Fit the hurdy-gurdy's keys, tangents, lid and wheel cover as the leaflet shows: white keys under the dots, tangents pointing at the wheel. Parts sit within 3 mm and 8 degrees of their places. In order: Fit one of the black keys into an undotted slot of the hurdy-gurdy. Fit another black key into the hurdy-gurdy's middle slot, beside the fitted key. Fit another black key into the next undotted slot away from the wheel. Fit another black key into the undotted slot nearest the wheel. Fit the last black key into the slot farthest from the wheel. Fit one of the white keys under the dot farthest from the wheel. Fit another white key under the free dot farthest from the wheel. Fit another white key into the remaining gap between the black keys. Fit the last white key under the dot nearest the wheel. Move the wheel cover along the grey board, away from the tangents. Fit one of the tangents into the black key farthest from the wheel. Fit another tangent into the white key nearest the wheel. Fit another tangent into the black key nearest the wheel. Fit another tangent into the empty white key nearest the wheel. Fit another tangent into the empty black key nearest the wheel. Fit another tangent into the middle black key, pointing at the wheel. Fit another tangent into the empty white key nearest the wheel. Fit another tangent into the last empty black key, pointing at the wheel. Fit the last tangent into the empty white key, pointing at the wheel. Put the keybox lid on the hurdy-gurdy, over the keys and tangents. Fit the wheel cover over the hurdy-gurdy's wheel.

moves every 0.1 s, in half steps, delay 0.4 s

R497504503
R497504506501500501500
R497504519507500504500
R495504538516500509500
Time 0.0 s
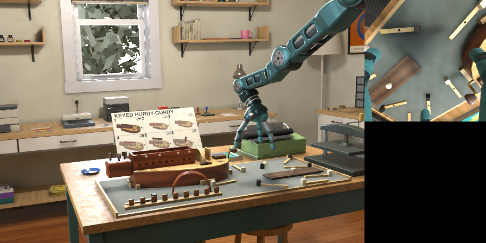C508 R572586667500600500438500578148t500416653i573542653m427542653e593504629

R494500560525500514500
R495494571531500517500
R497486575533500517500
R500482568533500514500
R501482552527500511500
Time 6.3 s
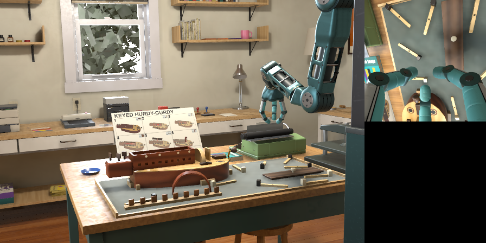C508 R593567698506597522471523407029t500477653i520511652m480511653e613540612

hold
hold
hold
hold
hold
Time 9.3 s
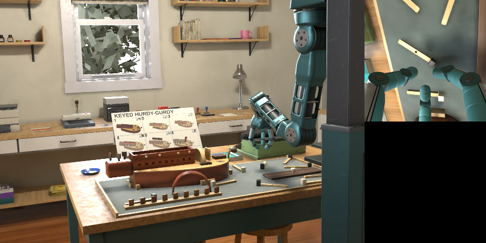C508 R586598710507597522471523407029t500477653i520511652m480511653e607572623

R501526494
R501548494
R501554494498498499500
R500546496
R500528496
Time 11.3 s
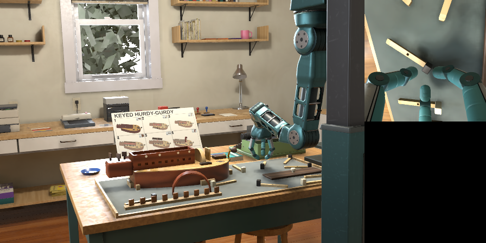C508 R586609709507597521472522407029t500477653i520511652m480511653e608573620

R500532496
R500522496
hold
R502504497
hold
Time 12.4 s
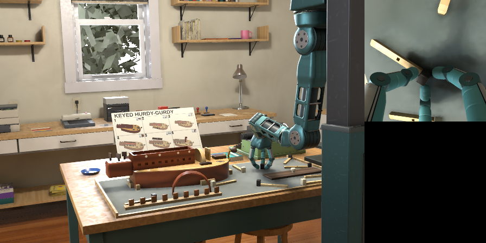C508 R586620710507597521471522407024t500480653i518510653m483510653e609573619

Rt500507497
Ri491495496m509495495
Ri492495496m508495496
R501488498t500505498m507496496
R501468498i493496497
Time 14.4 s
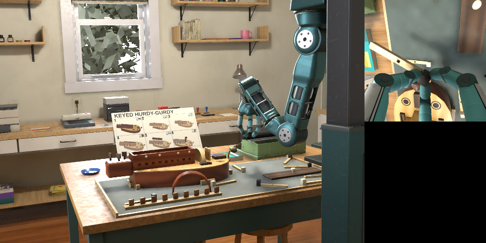C508 R570581696504598521480521404017t500484652i515509652m486508652e600571625

R403502413497472501500
R405500414497472501500
R406502412497474501500
R406502412499474502500
R403502413499476502500
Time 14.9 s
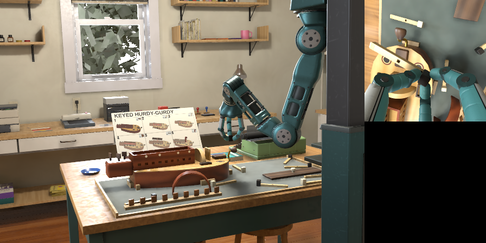C508 R544580673499598520505520402017t500484652i515509652m486508652e593571620

R405502414499480502500
R407504415499484502500
R416506423499488502500
R431510437
R452518456
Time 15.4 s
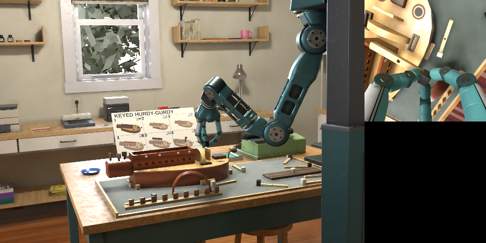C508 R518580650495598519527519406017t500484652i515509652m486508652e582567613

R473530479
R486534501
R491530518
R494520522
hold
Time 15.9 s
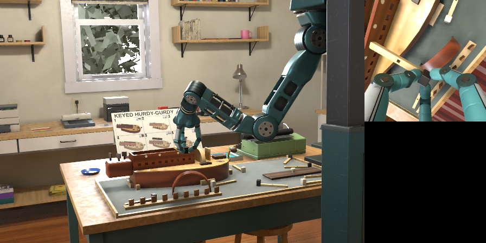C508 R499583633494598518534519408017t500484652i515509652m486508652e570561606

R500502500
hold
hold
R502524497504502498500
R502546497505504496500
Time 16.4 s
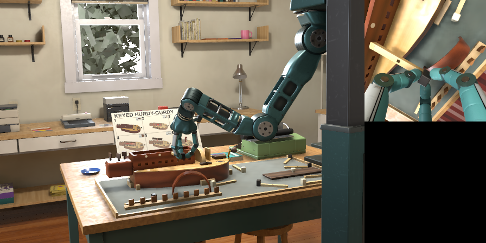C508 R497589637493598517534519408017t500484652i515509652m486508652e570561608

R499548502505504496500
R496536507
R499520506501502498500
hold
hold
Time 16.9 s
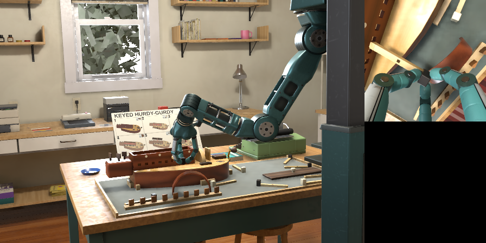C508 R497595637495598520532520407017t500484652i515509652m486508652e570562607

hold
R500500500
R499500502501500503500
R498500503
R499500506500500500500
R499500506
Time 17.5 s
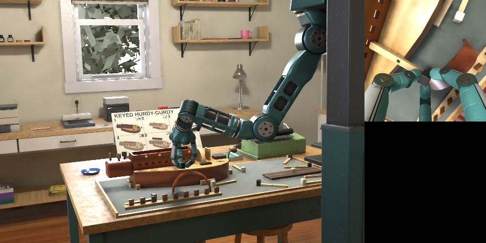C508 R497598638497598520531520407017t500484652i515509652m486508652e570562608

R499500506
R498500503
R500500500
hold
hold
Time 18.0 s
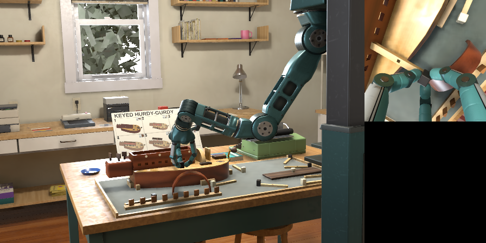C508 R496598640496598520531520407017t500484652i515509652m486508652e570561609

R498500508
R493500519
R489500529
R489502533
R489502538
R487500537
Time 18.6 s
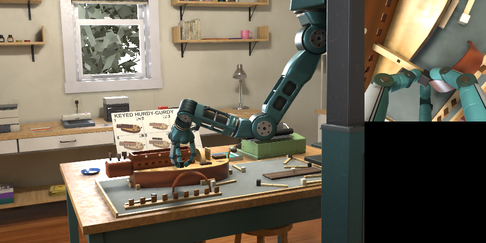C508 R495598642496598520531521407017t500484652i515509652m486508652e569561609

R489498529t500504498i492496496m507497497
R495500520
R495500516
R494500513i491496495m508497496
R499500506502500501500t500505498i490496495m509496496
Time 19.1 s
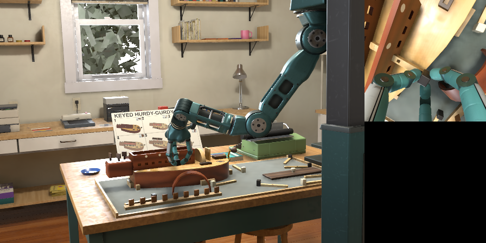C508 R492598651496598520531520407017t500484652i515509652m486508652e566559613

Rt500506498i490495495m509496496
Rt500507497i488495494m510495495
Ri488495494m510495495
Ri489495495m509496496
Rt500505498i490495495m509496496
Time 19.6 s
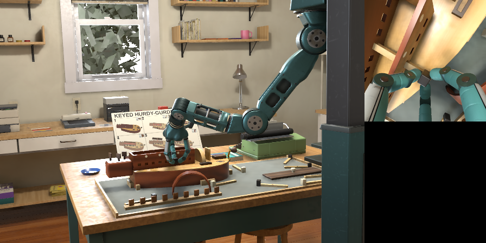C508 R490598656496598520531521407017t500484652i515509652m486508652e564557615

Rt500503499i495498498m505498498
Rt500501500i499500500m501500500
Rt500499500i501500500m499500500
Rt500498500i501501500m499501500
Rm499501499
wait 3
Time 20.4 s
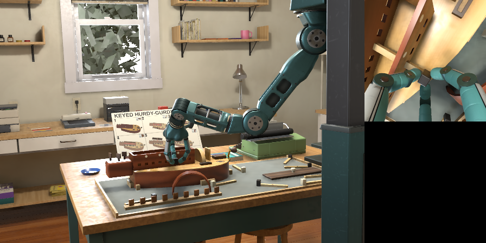C508 R490598656496598521531521407019t500483653i516510652m485509653e564557615

R502492497t500499500
R503476495502500501500t500498500m499501501
R506472483503500502500
R513482463508500502500
R518496452508500502500
R518506452506498501500
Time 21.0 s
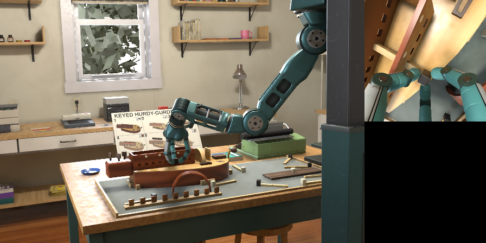C508 R490597656496598521531521407021t500482653i517510652m484509652e564557615

R513516468504500500500
R504526490
R496526510500500500500
R495514520
R495502520
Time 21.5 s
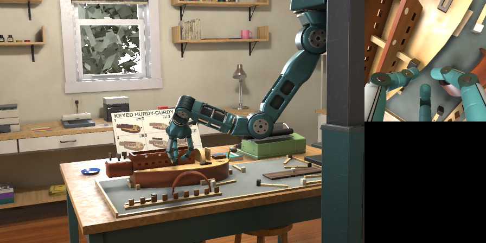C508 R493594648493596526531526409023t500480653i517510652m483510653e568560611

R496500514
R498500508
hold
hold
hold
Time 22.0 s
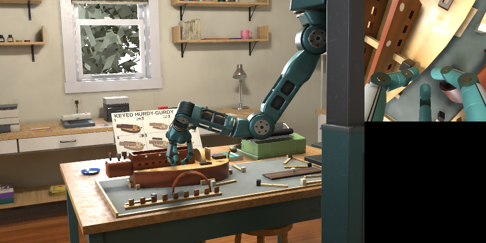C508 R492598649493596526530527409023t500480653i517510652m483510653e568560611

hold
R504490493502500504500t500497500i503502500m498501500
R508482491504500509500
R526480495502500508500t500498500m498501500
R546486502500504504500
R574496510500512504500
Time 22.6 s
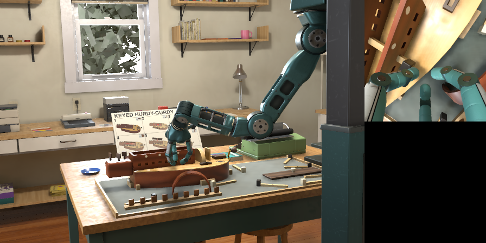C508 R491598651493596526530527409023t500480653i517510652m483510653e567560612

R597506515497522505500
R615514519495532509500
R624520520494540513500
R628524520496546514500
R628524520497552517500
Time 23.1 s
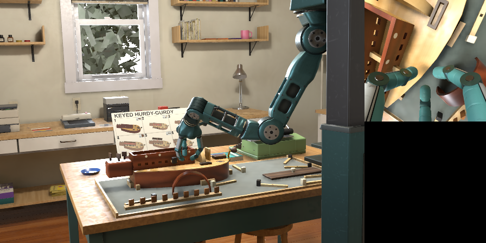C508 R504594652488595528523530407029t500477653i520512652m480511653e576565611

R630524521497556520500
R627526522500558519500
R621524525499558516500
R611520526501556514500
R596516526504550509500
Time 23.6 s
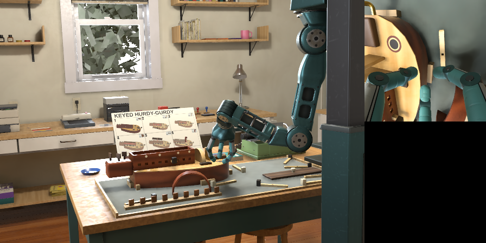C508 R533598658486595528485526404029t500477653i520512652m480511653e601573611

R585514526504544505500
R589512531506548506500
R600512540507556504500
R609512548504560500500
R612510555502560497500
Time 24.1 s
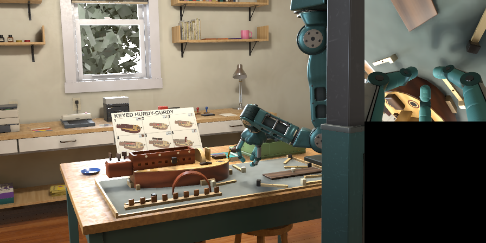C508 R566604666488593536435520427029t500477653i520512652m480511653e621574606

R609506563501560494500
R608504569502558492500
R607504570498552492500
R601502569495544492500
R588500563493534493500
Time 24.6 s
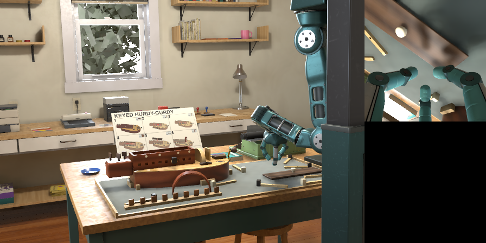C508 R595606679506591540407520470029t500477653i520512652m480511653e623573601

R575500553491526495500
R560500544488518497500
R549502535484510499500
R548504537474504500500
R551506539466500505500
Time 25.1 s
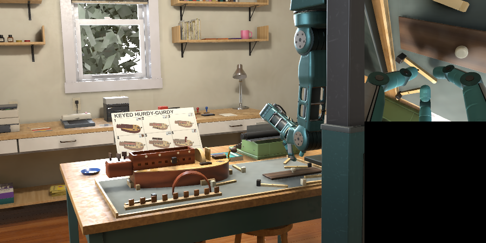C508 R621607697526592529403524508029t500477653i520512652m480511653e612574615

R542508531468500506500
R527512517478500505500
R513508506489500503500
hold
hold
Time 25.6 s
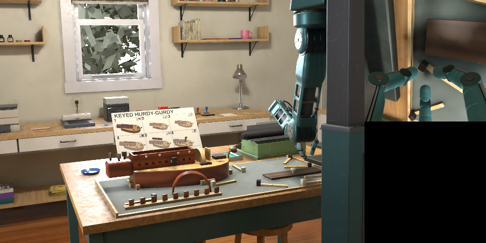C508 R635608707525597506404525509029t500477653i520512652m480511653e611570635

hold
R501520498
R501538498
R502542497501500498500
R502536497
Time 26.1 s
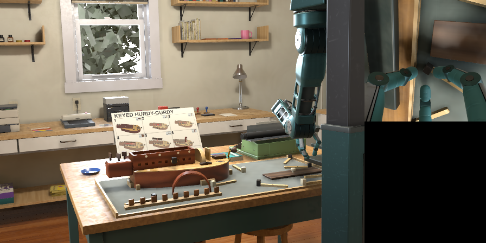C508 R637609708524597498403524507029t500477653i520512652m480511653e612567642

R500528496
R499520497
R501510498
hold
hold
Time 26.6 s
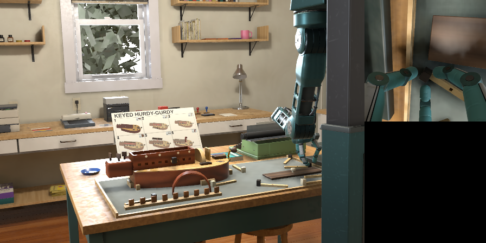C508 R637618708525597499403525507029t500477653i520512652m480511653e612568641

Rt500505500i496498500m505497500
hold
Rt500505500i496498500
Rt500503499i497499499m503498499
Rt500508496i490494495m511494494
Rt500514493i483490490m517490489
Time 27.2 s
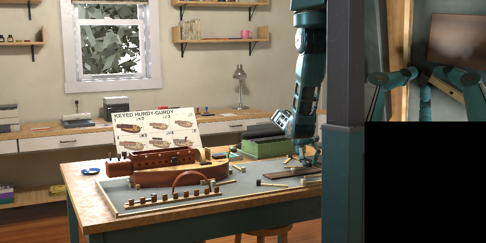C508 R637620709524597499403525507027t500478653i519511652m481511653e612568641

Rm516491490
Rm516491491
Ri483490491m516491491
hold
hold
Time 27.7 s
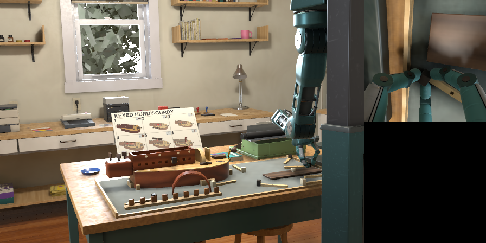C508 R637620709524597499403524507016t500484652i515509651m486508651e612568641

R500492496514500497500
R499484494532502494500
R491480492548512494500i484491491
R484482492556522497500
R480486495559528503500t500509495i484491491m514492492
R478492498556530511500t500509496i485492492m513493493
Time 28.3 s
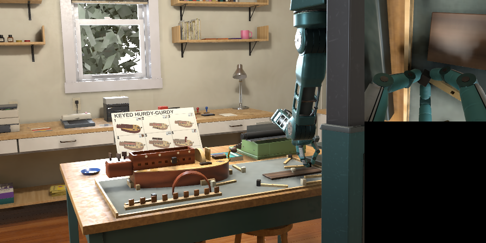C508 R637619709526596505404525509016t500485651i515509652m487508651e612568639

R472496499552536522500m513493493
R469496500547540534500m513493493
R468496499544542543500
R468498499541542548500t500508496m513494494
R469500500534540551500i486492492m512494494
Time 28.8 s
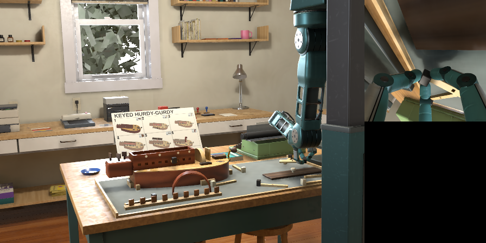C508 R632614709530584546409510541015t500485651i516509652m487507651e612573623

R471500501529538556500m512494494
R471500501522538560500t500507497m512495494
R471500501515538563500i486493493m512495494
R471500501509538566500m512495494
R470500503504538566500i487493493m512495495
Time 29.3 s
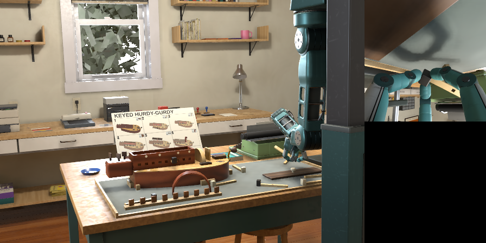C508 R622613710518573566439456566015t500485651i516509652m487508651e613574616

R470498503500540566500m511496495
R470500503497538566500t500506497i487493493m511496495
R470500503495538565500i487493493m511496495
R470500503492538566500i488494493m510497495
R468500502485538563500m510497495
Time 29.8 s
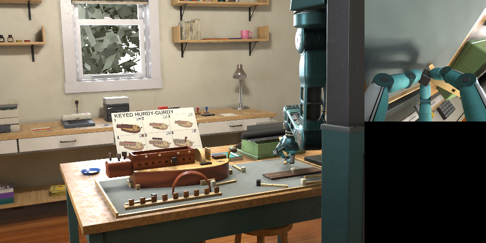C508 R613613712501571570500430571016t500485651i516509652m487508652e614574615

R469498504476538558500i487494493m510497495
R467498503469538554500i486493492m512496494
R466500505466538552500t500508496i484492491m513495493
R465502504460540546500i484492491m514495493
R464502506453540539500i483491491m514495493
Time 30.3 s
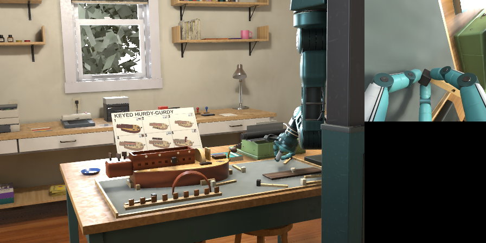C508 R604613713484574566562456565016t500485651i516509652m487508652e616573618

R466502505446536528500t500509496i483491490m515495493
R471506506438530516500i483491490m515495493
R475512506439520505500i483491490m515495493
R478516505444510496500i483491490m515495492
R487516502455504493500t500508496i484492491m515496493
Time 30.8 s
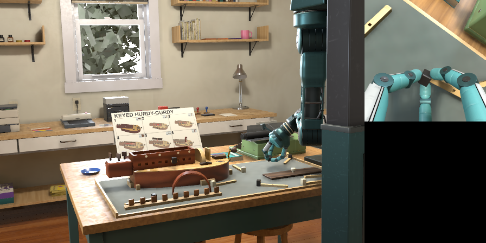C508 R594613714472586543591509541015t500485651i516509652m487507651e617572627

R497516498466502493500i484492491m514496493
R500518496482500496500i484492491m514496493
R503516495t500506497i487494493m511497495
R503510495t500502499i496498498m504499498
Rt500499500i501500500m499500500
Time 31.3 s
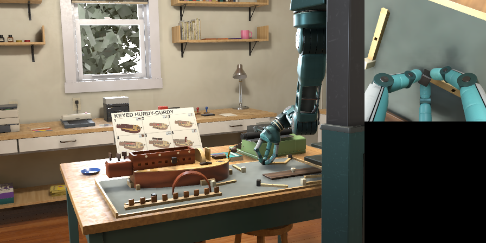C508 R589617715475597501595525519015t500485651i516509652m487507651e617565647

Rt500499500m499501500
Rt500499500i501501500m499501500
Rt500498500i502501500m498501500
Rt500497500i502501500m498501500
hold
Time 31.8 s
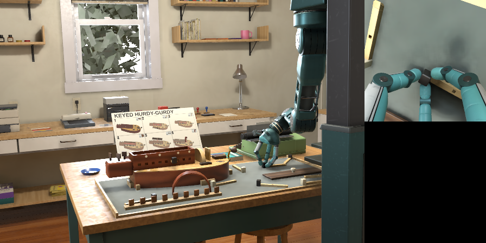C508 R589620715476597496595524518018t500484652i517510652m486508652e617563651

Rt500497500m497502500
hold
hold
Rt500499501m498501501
Rt500499501
hold
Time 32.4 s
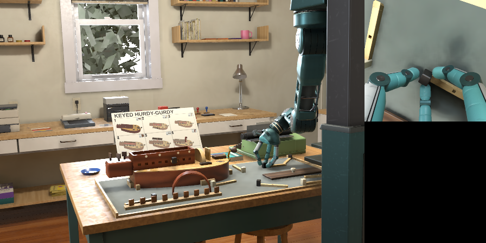C508 R589620715476597496595524518025t500480652i519511652m483510652e617563651

hold
R499492497499510494500
R499484497498522487500
R498478496499538478500
R496476495499550471500
R496478495501560468500
R495480497505564465500
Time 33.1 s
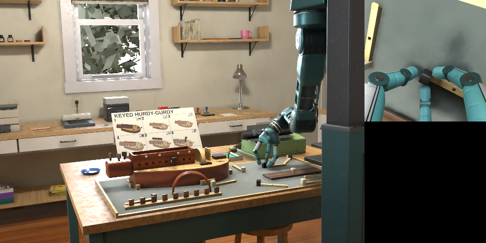C508 R589619715479598496597521513029t500477653i520511652m480511653e617563650

R493480496509564466500
R491478495515564467500
R491478495518560471500
R491482495518552474500
R495494497514536481500
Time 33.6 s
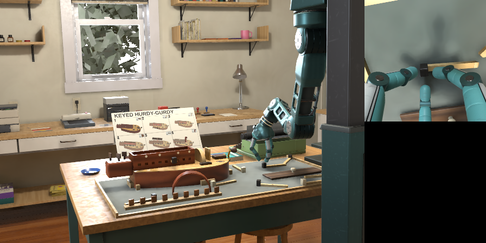C508 R589613715507600501593494463029t500477653i520511652m480511653e611568641

R498508496507520488500
R500510496503510495500
hold
hold
hold
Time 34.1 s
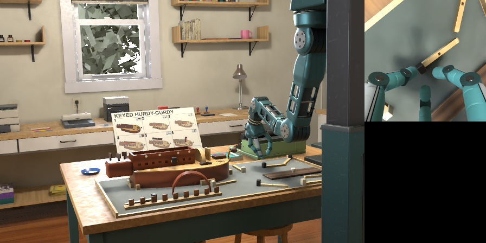C508 R587609715531595506564484425029t500477653i520511652m480511653e605569635

R504518498500492500500
R506534499500486500500
R505540496500488500500
R502538497500492500500
R502532497
R502522497
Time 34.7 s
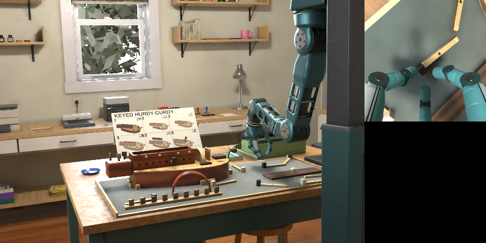C508 R587611715532595507564484425029t500477653i520511652m480511653e605570634

hold
hold
R501500498
Rt500505500i497498501m505497500
hold
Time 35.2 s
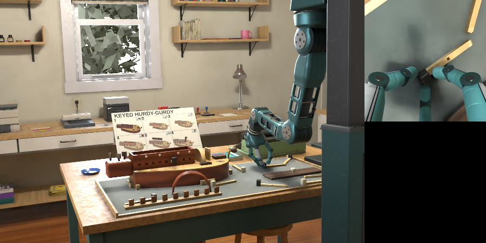C508 R588620715532594508568483429029t500477653i520511652m480511653e606570632

Rt500505500i496498500
Rt500503499i496497498m504497498
Rt500508497i490494495m510494495
Rt500510495i488493493m513492493
Ri490494495m511493494
Rt500508496i491495496
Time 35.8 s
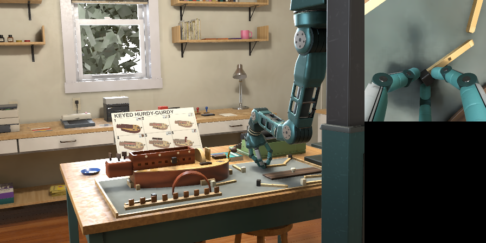C508 R588620715532594508568483429021t500482653i517510653m484509653e606570632

hold
R502492497502500501500t500509496i490494495
R500474496508500502500
R500452496510496504500m512493494
R500430496505492503500
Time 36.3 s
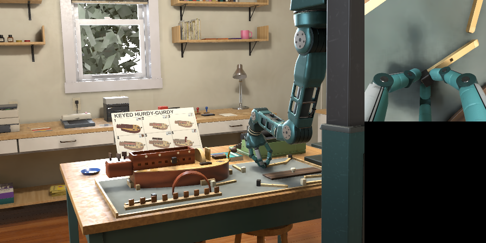C508 R588620715532594508568484429017t500484652i515509652m485508652e606570632

R500418496502486501500
R495412492499482502500
R486414484498478503500
R476418474498476503500
R465428462499474502500
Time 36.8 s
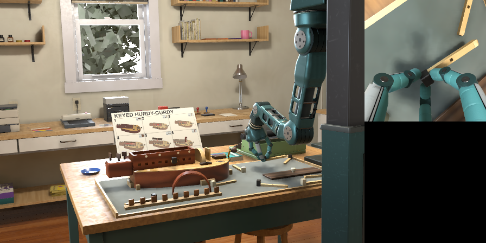C508 R587613714529595514570488430017t500484652i515509652m486508652e607571630

R456442454498472503500
R445458445497468505500
R436468440497466505500i491495496m511493494
R428480430498462503500
R419490422496456502500
